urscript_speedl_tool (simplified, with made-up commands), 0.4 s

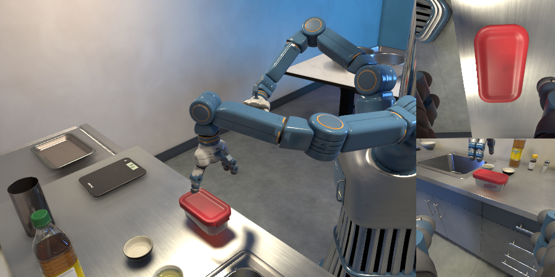R 102 588 1225, -38 26 -88, -92 0 40, 110, tips 0 -67 116, 15 66 117, -15 66 117. L -44 587 866, 0 100 0, -76 0 -65, 113, tips 0 68 116, 15 -68 118, -15 -67 117. Camera 751, -5 47 88, 100 10 0

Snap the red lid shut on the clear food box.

right: speedl(in_tool([0.000, 0.000, 0.000, 0.00, 0.00, 0.00]), a=5)
right: rq_move(10)
right: set_thumb([0.000, 0.000, 0.000])
right: set_index([0.000, 0.000, 0.000])
right: set_middle([0.000, 0.000, 0.000])
left: speedl(in_tool([0.005, -0.009, -0.013, 0.00, 0.00, 0.00]), a=5)
left: rq_move(4)
left: set_thumb([0.000, 0.000, 0.000])
left: set_index([0.000, 0.000, 0.000])
left: set_middle([0.000, 0.000, 0.000])
